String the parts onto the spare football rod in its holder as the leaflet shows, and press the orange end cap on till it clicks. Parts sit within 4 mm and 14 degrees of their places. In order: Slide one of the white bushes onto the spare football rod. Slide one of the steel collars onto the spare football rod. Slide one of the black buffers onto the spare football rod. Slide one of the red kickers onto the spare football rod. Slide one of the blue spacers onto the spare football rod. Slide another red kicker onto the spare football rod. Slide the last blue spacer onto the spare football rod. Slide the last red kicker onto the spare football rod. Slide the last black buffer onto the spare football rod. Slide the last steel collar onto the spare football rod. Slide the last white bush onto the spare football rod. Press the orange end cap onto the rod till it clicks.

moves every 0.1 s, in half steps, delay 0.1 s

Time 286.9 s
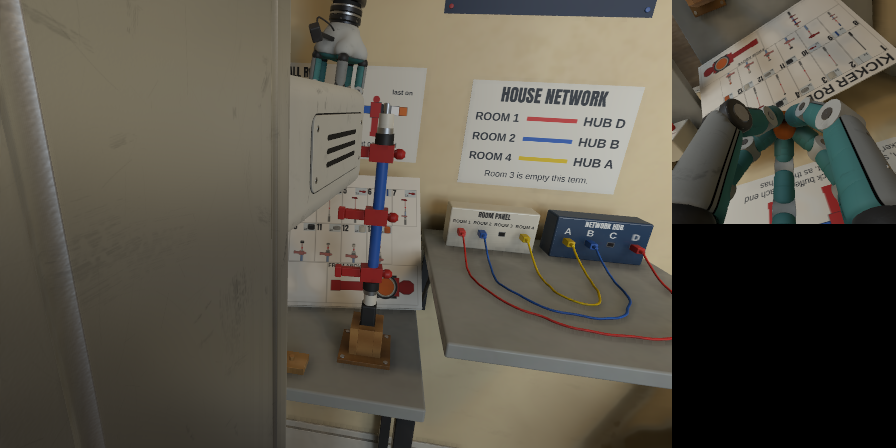C518 R502501439490599502484496599013t500485647i515495646m509512647r492511647l487496646e485388349

R540472401
R542472402
R543472404
R543470404
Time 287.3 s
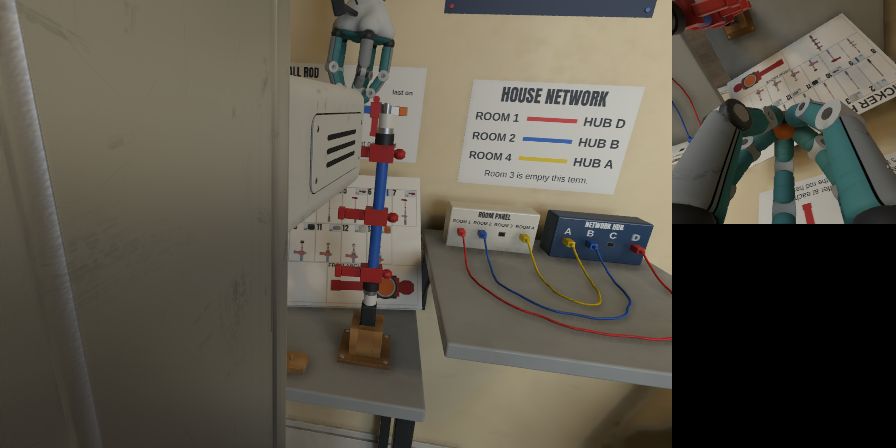C518 R511495417490599503484496599013t500485647i515495646m509512647r492511647l487496646e482383331

R545468406
R545468414i472509480m482474477r518477479l527508479
R537472435
R527480458
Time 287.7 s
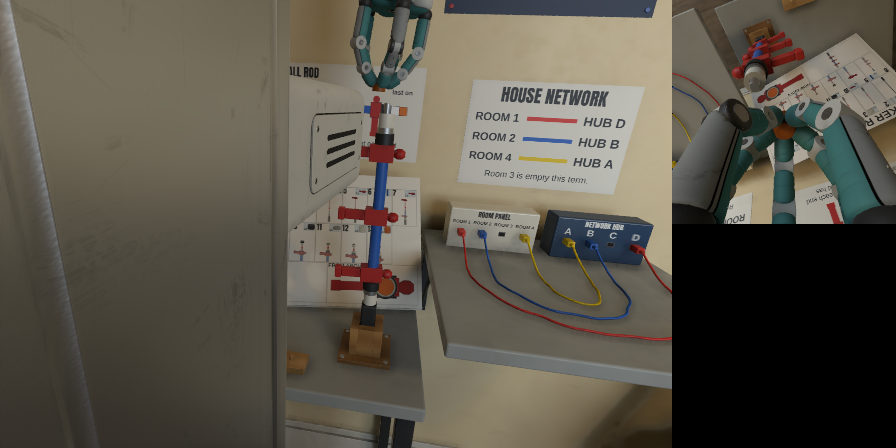C518 R520488398490599503484496599013t500485647i515495646m509512647r492511647l487496646e476382319

R514490479
hold
hold
hold
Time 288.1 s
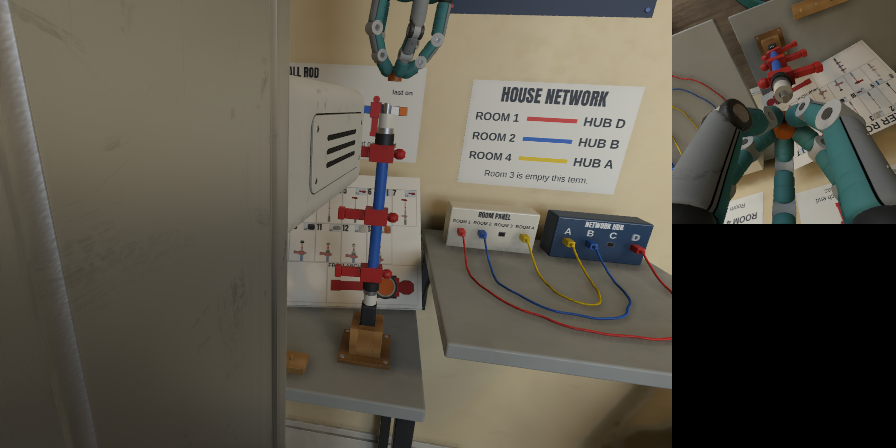C518 R523487394490599502484496599013t500485647i515495646m509512647r492511647l487496646e476382317

hold
hold
R498510494
R493522492500500498500
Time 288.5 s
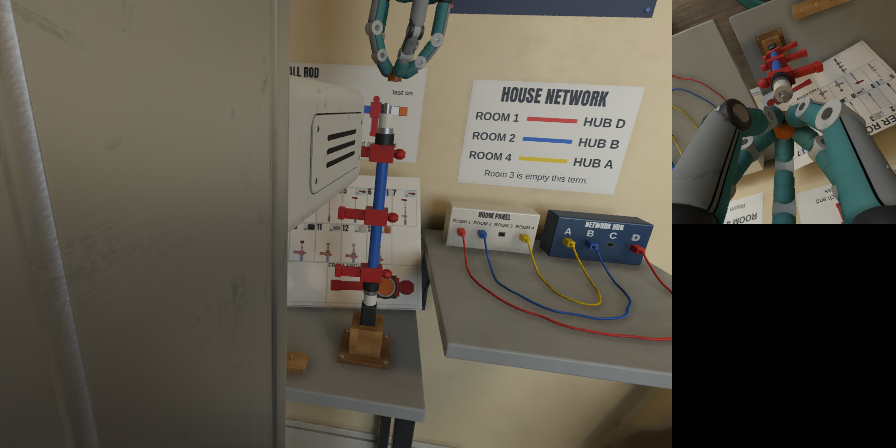C518 R523488393490599502484497599013t500485647i515495646m509512647r492511647l487496646e476382317

R491528493
R494530494500500498500
R498522496
R500514498
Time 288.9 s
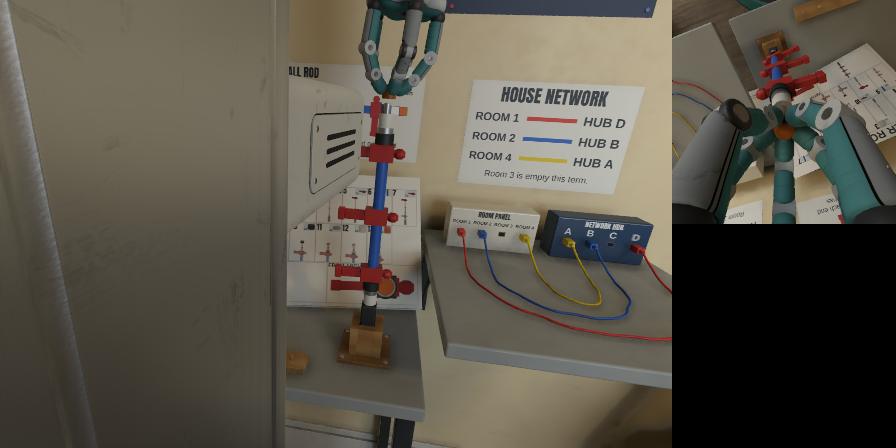C518 R521494393492600501484497599013t500485647i515495646m509512647r492511647l487496646e476382318

R502510498
R502508498
hold
hold
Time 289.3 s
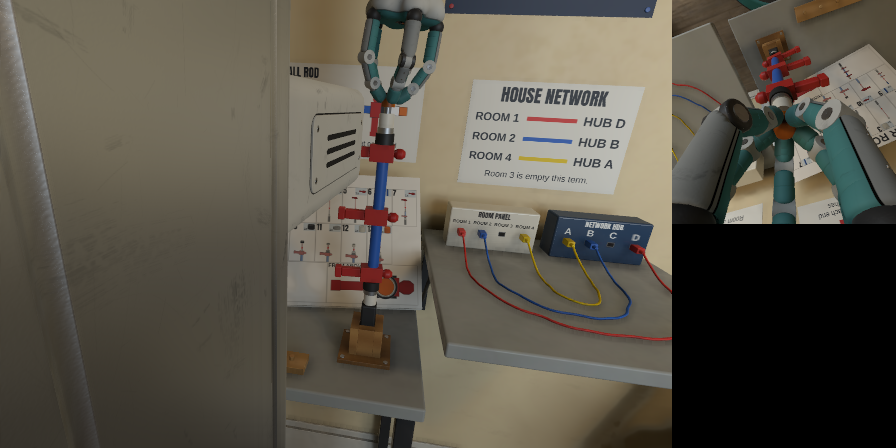C518 R521496393492600501484497599013t500485647i515495646m509512647r492512647l487496646e477382319

hold
R500504498
R500508498
R502510500
R502510500
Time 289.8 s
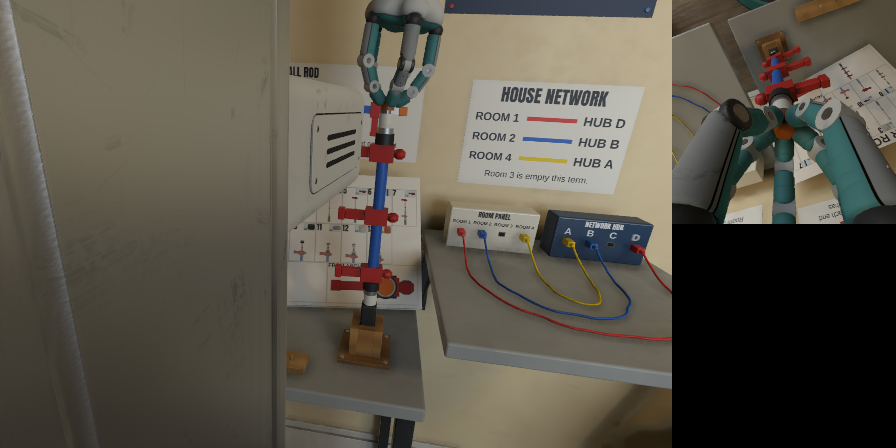C518 R521497393492600502484497599013t500485647i515495646m509512647r492511647l487496646e477382320

R502512498
R500514496
Rt501522486r517477480l526507481
R500512498500500500500
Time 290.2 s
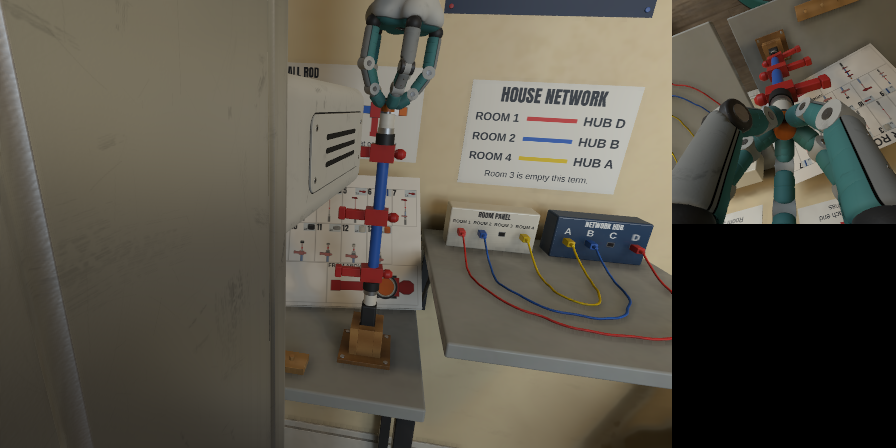C518 R521497393492600502484497599013t500485646i515495646m509512647r492511646l487496646e477382320

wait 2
R502506498
R502500498
R500494498
R500490498
R502490498
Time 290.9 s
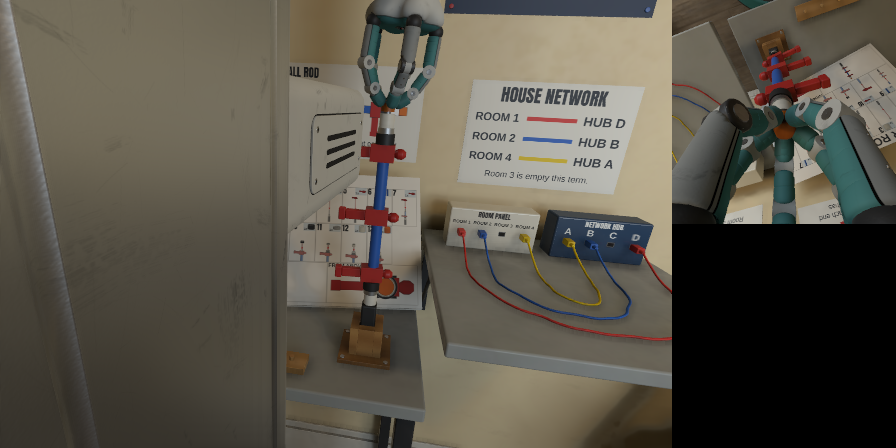C518 R521497393492600502484497599013t500485647i515495646m509512647r492511646l487495646e477382319

R502492498
hold
hold
R500502498
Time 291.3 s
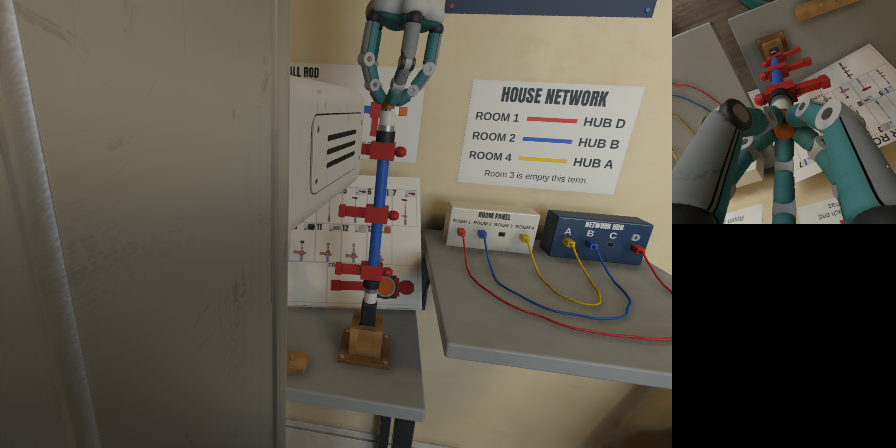C518 R521496393492600502484497599013t500485647i515495646m509512647r492511646l487495646e477382319

R500506498
hold
R502498498
Rt501522486m481474477l526508481
Rt501522486
Rt501517490i478507486m485480484r514482486l521506486
Rt500506497i492502496m495492495r505494496l507502496
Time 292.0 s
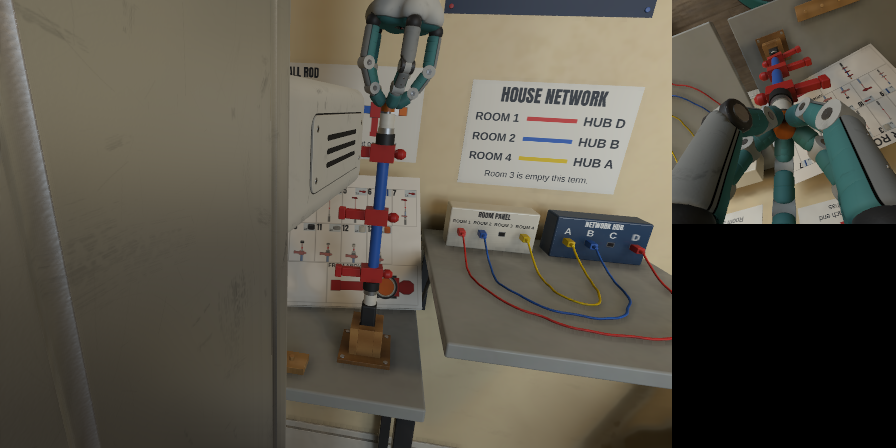C518 R521497393492600502484497599016t500484647i516495647m510513648r491513647l485495647e477382320

Rt500499500i501500500m501500500r500501500l500499500
hold
Rt500499500m501500500r500500499l500500499
Ri500500499m500500499r500500499l500500499
Rt500498499i502499499m501502499r498502499l498499499
Rt500493499i506498500m504506499r495506500l493498500
Rt500489499i510496500m506509499r494509500l490497500
Rt500493500i507498500m504506499r495507500
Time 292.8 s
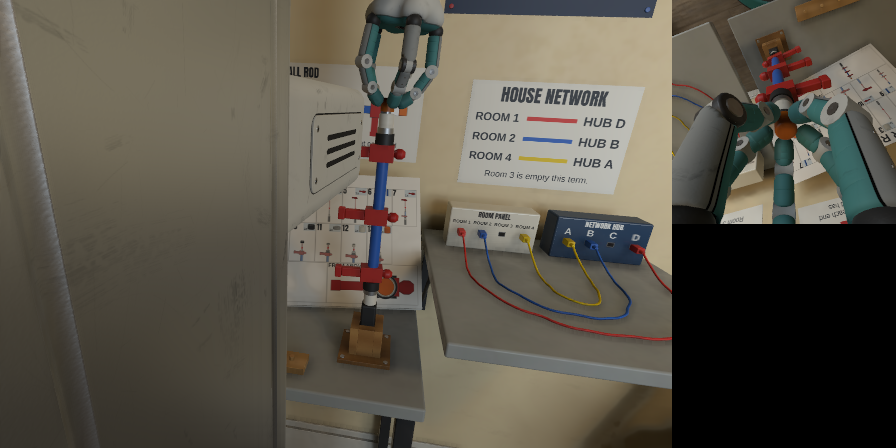C518 R521497392492600502484497599029t500477646i522493646m513518647r487518646l480493646e477382320

Ri503499500m502503500r497504500l495499500
Rr499501500
R500498500
R500484500
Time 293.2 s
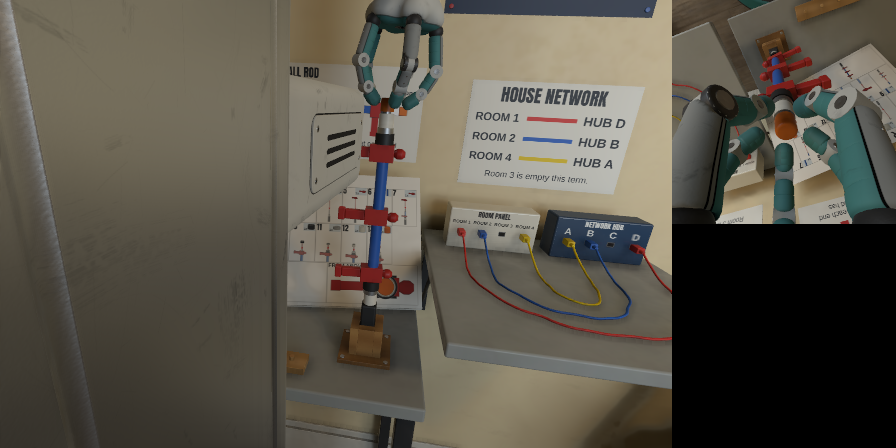C518 R521497393492600502484497599036t500474646i525492646m515521646r485521646l475492646e477382320

R502466498
R500448498
R494436498
R476436502
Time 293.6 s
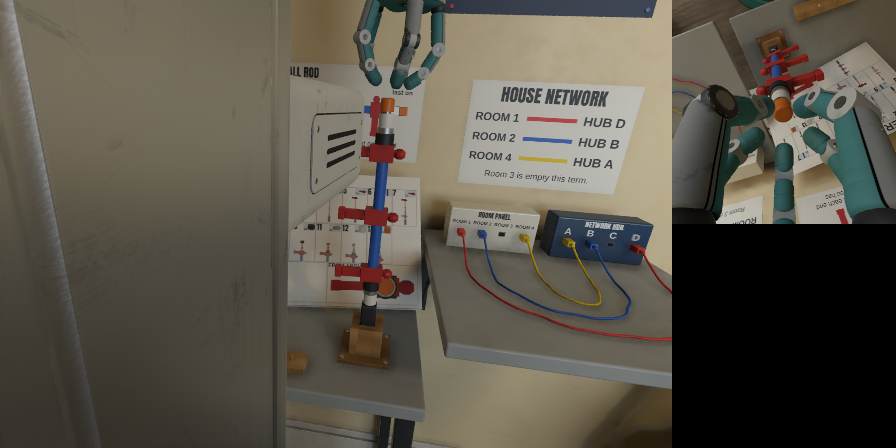C518 R521486393492600502484497599036t500474647i525492646m515521646r485521646l475492646e474382314

R458446505
R444464506
R439480509
R448490508
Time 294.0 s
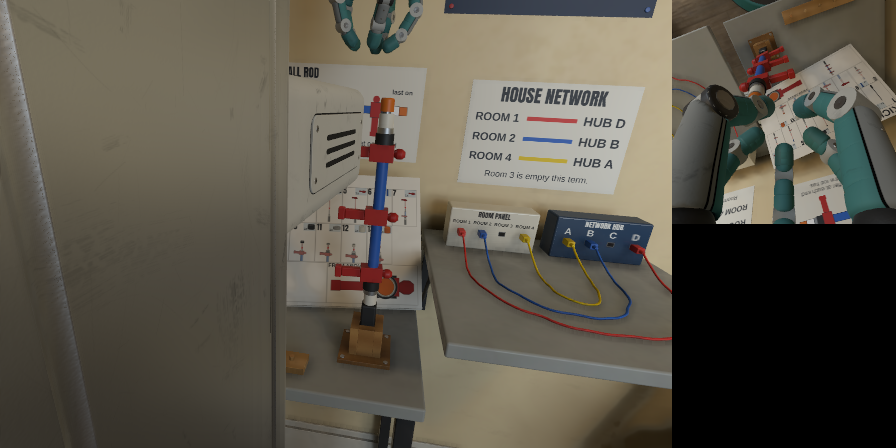C518 R509478394492600502484497599036t500474647i525492646m515521646r485521646l475492646e471383307

R466494505
R484496501
hold
hold
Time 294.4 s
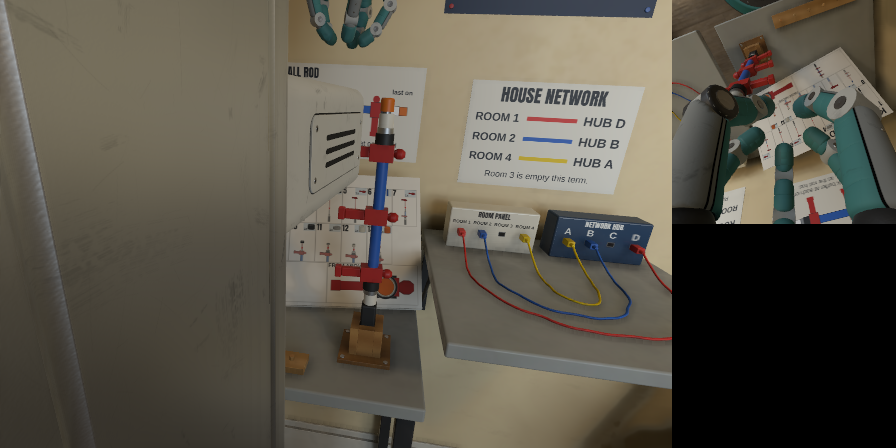C518 R504477395492600502484497599036t500474647i525492646m515521646r485521646l475492646e470383305

hold
hold
hold
R502500500
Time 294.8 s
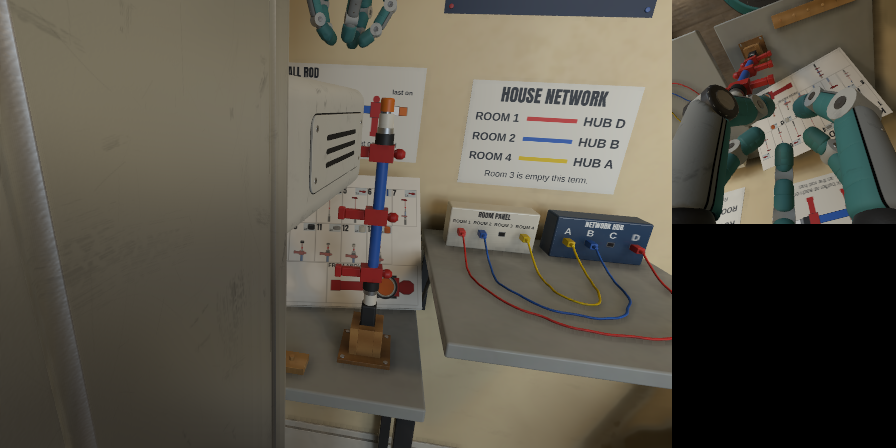C518 R504477395492600502484497599036t500474647i525492646m515521646r485521646l475492646e470383305

hold
hold
hold
R502500498
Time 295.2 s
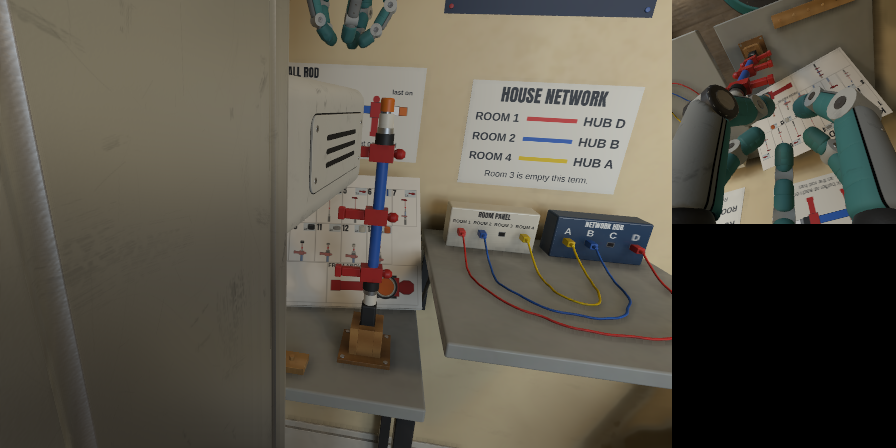C518 R504477395492600502484497599036t500474647i525492646m515521646r485521646l475492646e471383306

done
